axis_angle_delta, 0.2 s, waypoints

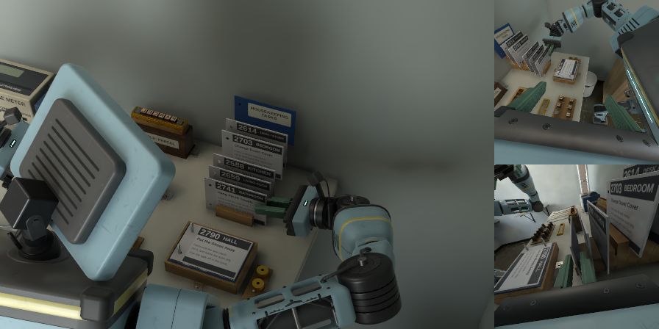R 535 -309 69, 16 96 -25, 99 -17 -1, 13. L 365 61 255, -2 -84 -54, -98 11 -14, 110. Base. Camera -530 -492 1295, 69 14 -71, 20 -98 0

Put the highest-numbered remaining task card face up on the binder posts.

right position: 0.0 0.0 0.0; rotation: 0.65 0.76 0.00 0.4; gripper: 0.3
